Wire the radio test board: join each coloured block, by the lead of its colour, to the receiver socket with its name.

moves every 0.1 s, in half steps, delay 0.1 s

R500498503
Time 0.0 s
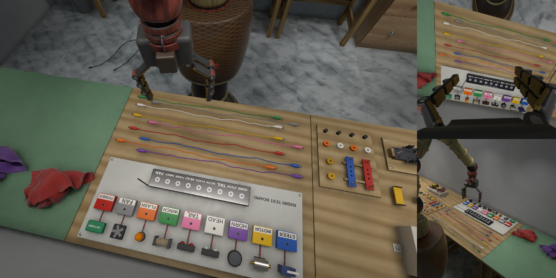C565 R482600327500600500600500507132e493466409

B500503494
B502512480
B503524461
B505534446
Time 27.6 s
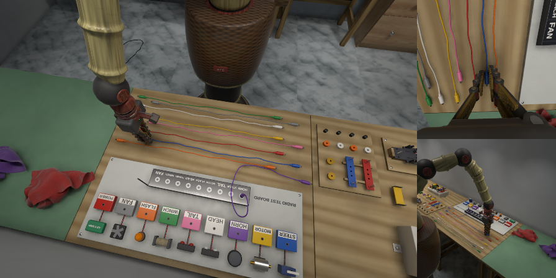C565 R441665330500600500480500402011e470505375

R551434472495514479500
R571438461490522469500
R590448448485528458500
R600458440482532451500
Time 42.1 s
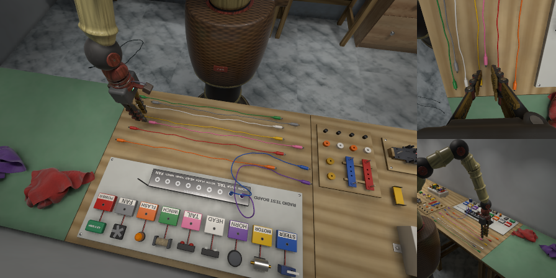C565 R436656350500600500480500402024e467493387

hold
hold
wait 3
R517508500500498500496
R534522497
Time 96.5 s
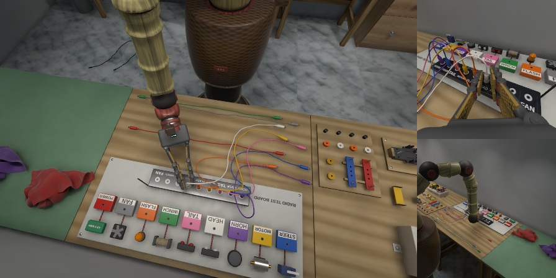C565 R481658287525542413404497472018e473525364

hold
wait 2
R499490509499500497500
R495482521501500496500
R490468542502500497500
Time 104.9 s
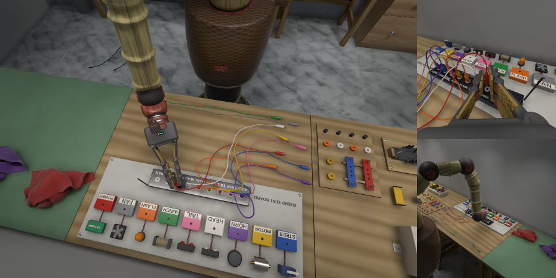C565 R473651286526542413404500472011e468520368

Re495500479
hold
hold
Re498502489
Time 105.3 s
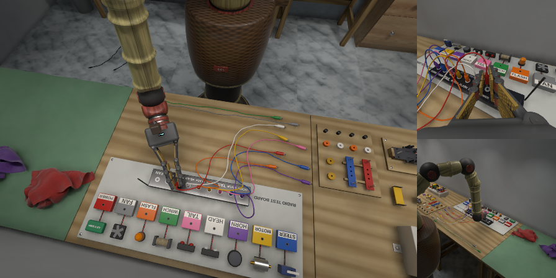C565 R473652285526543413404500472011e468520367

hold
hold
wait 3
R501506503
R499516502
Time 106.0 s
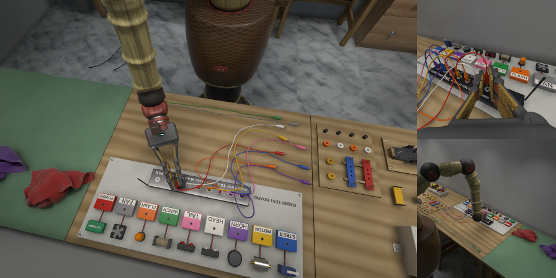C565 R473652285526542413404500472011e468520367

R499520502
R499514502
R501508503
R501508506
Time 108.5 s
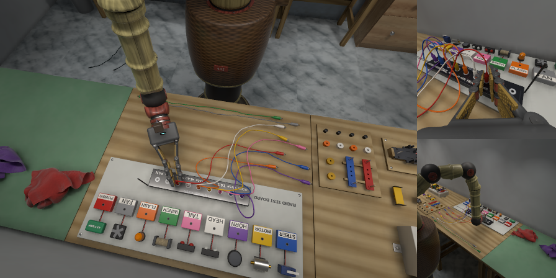C565 R472657289525540412404497472011e465527366

hold
R502504504
R503496502
R503494502
hold
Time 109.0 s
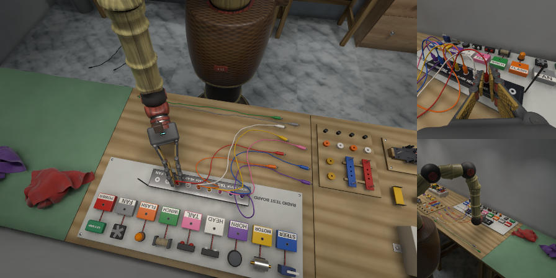C565 R472657289524542412404497472011e466526366

hold
hold
R501496503500500500510
R501496503500500500507
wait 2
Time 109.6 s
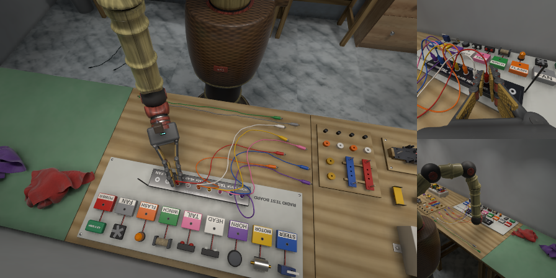C565 R472657289524542413404497472011e466525367

hold
hold
hold
hold
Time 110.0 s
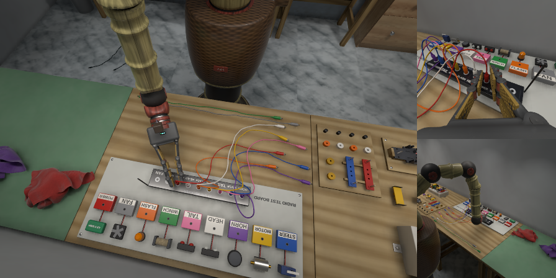C565 R472657289524542413404497472018e466525367

hold
R500490510501500498500
R497482522501500496500
R492468540502500497500
R486458559506500499506
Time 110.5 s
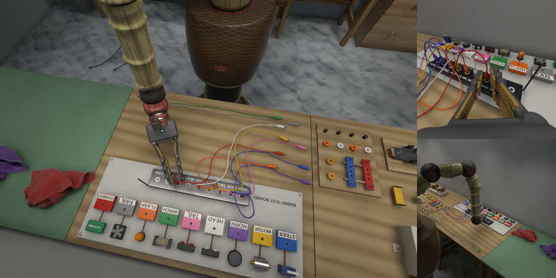C565 R471655291525542413404499472018e465523368

R480440574509498501500
R478430585515496503500
R475428589523488509500
R470438589531476512500
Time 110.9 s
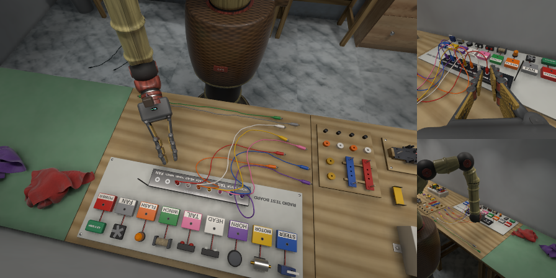C565 R467644306525549417404500471021e462510378

R465456585536462515500
R460474582539454517500
R456486581539446524500
R452492584538442529500
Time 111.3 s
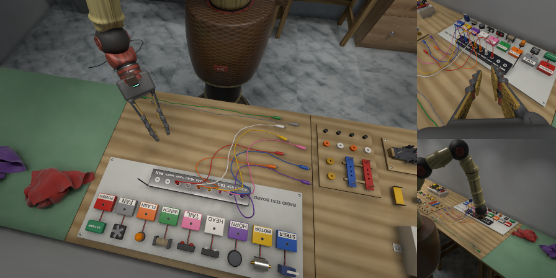C565 R460636323537570439415500448024e462492392

R446498592538442533500
R442506598535444537500
R437516602530450538500
R434526605525458537500
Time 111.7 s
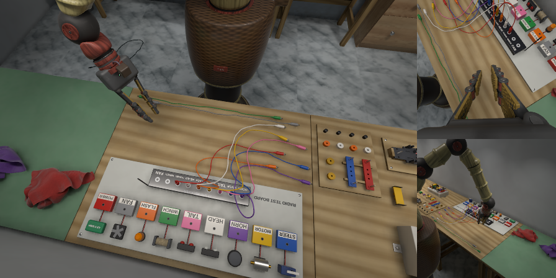C565 R449637341536589473441499419024e463485396

R432534609521462536500
R431536610520464538500
R433538607517468536500
R438540601513472534500
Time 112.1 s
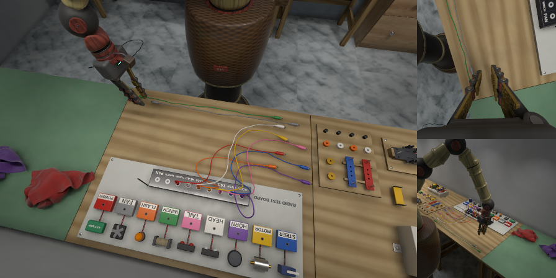C565 R435644363518598492463499407024e462484400

R446542589511476527500
R454542573508480520500
R466536552505486513500
R481526535503490509500
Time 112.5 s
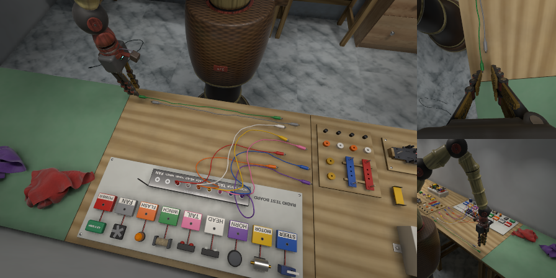C565 R425653379503600499478500403024e457486403

R491514520
hold
hold
hold
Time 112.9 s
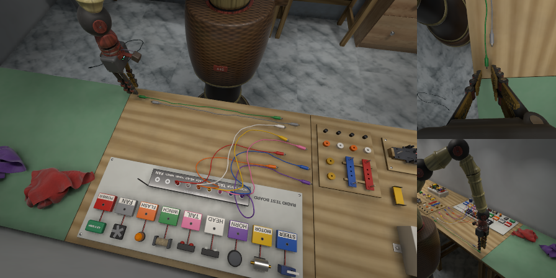C565 R422656382500600500481500402024e454489404

hold
hold
hold
R516510499500500500496
R529526496
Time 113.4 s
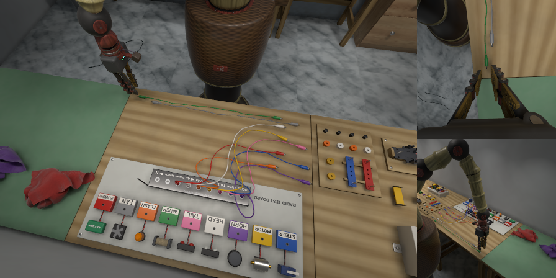C565 R422656382500600500481500402024e454489404

R543544493
R542548492
R532544496
R513530499
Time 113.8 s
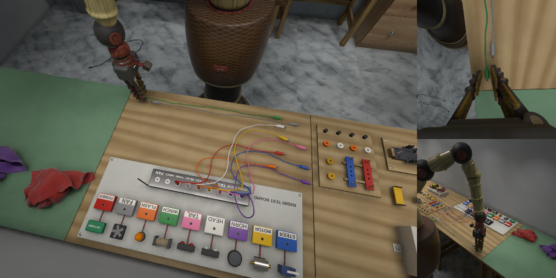C565 R430665381500600501481501402024e453494399

R503516502
hold
hold
R503502502500500500480
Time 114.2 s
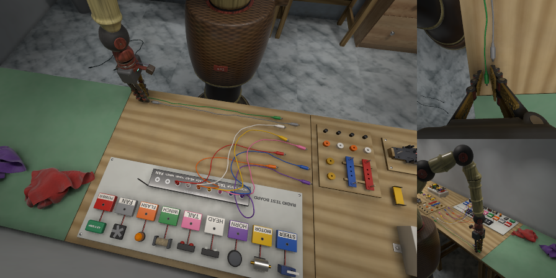C565 R431668380500600500481500402020e451497397

hold
hold
hold
hold
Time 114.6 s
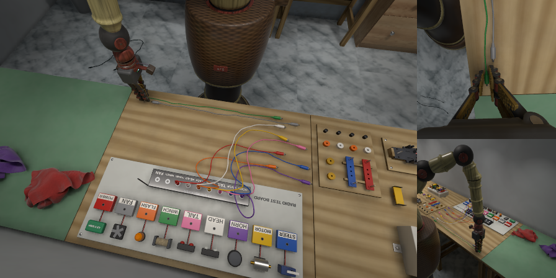C565 R431668380500600500481500402012e451497397

hold
hold
hold
R502488501
R504474498
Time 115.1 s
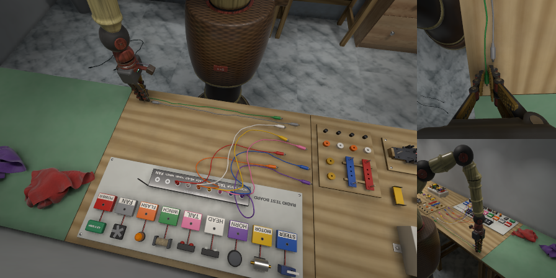C565 R431668380500600500481500402011e451497397

R507452483499502494500
R516440470498508489500
R523434445495516479500
R532438425491522467500
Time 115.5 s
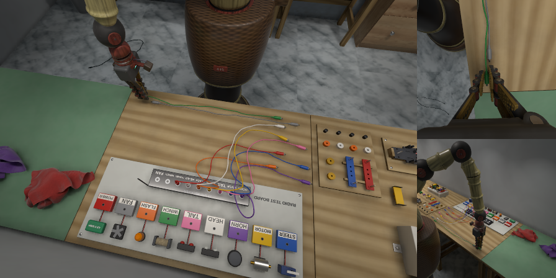C565 R432660377503600499479500402011e455492398

R538448402485528458500
R541458387480532452500
R545464383476534450500
R547464382472536452500
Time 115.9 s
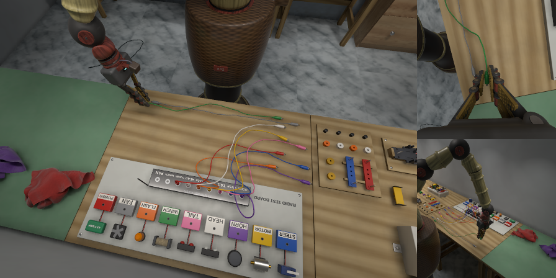C565 R439651360527596490462501408011e457490397

R546466381469540454500
R546468381466542457500
R546476381466544462500
R544482380467548467500
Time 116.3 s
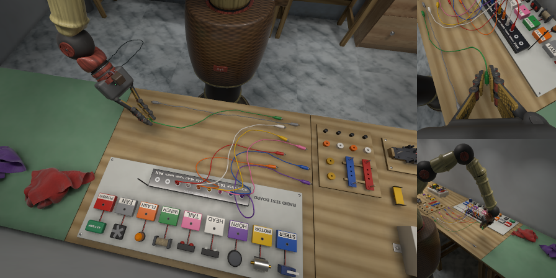C565 R448645336548580464439501420011e453497393

R542488379468552473500
R543492381467556477500
R541498388468554483500
R537504397470548487500
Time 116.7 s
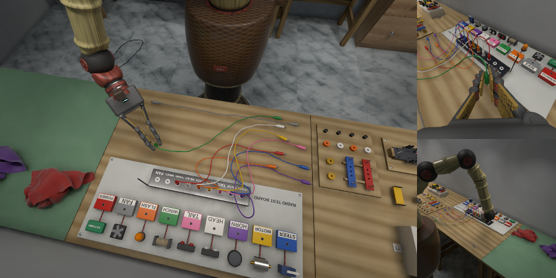C565 R457642311545559433417501445011e454505386

R530516411477538491500
R523526428483528493500
R515534450489516498500
R510534468496508499500
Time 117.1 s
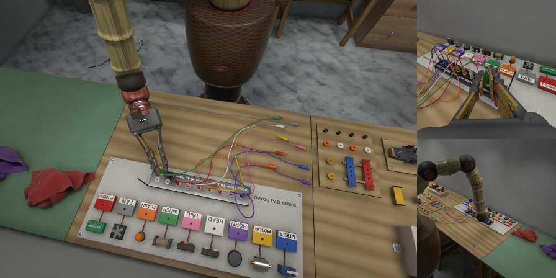C565 R463646293528544415405500468011e461514375

R507526483
R504516491
R504506498
hold
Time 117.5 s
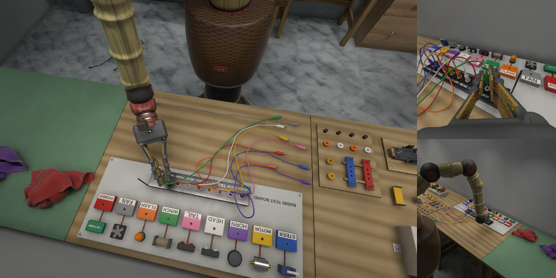C565 R464652288526542413404500472011e462521371

hold
hold
hold
hold
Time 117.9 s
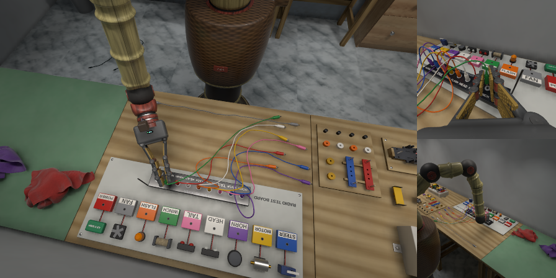C565 R464652288526543413404500472011e462521371

hold
hold
hold
hold
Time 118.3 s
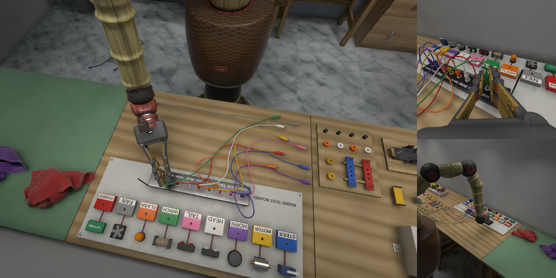C565 R464652288526543413404500472011e462521371

hold
R501508498
R499516497
R501520498
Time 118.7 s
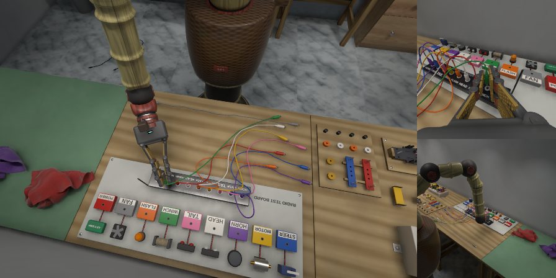C565 R464653288526543413404500472011e462522370

R502514501
R502510504
R501510506
R502508508
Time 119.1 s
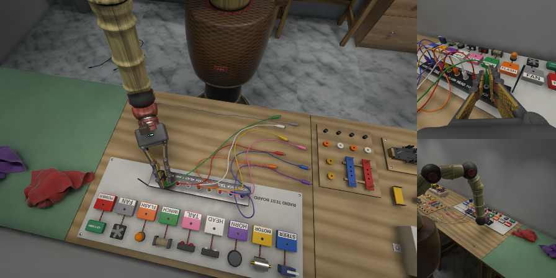C565 R464656287526542413404500472011e461525369

R501506513501500503500
R500504517
R498504520502500504500
R497506525
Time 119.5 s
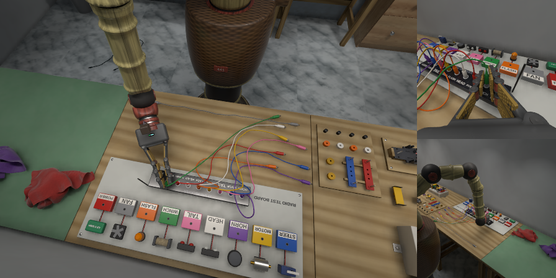C565 R464656288525541412404499471011e461526369

R499506523502502504500
R499508519
hold
hold
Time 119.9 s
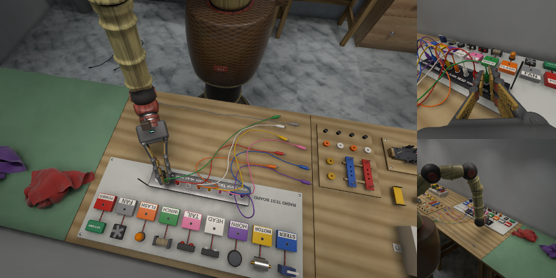C565 R463656290524540412404497472011e460526370

R501506506504500501500
hold
hold
R501512506
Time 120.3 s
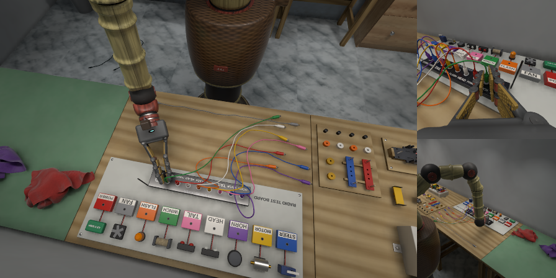C565 R463656290524541412404497472011e460526371

R501518506
R501522506
R503526507
R502524504
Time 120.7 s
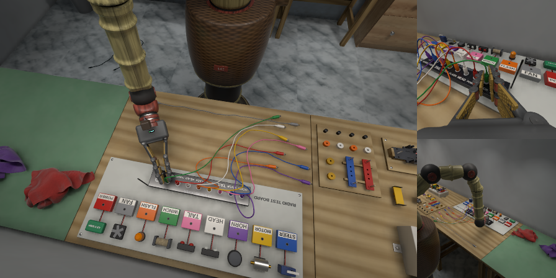C565 R463657290525540412404497472011e460527370

hold
R502514504
R501514506
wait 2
R502514504
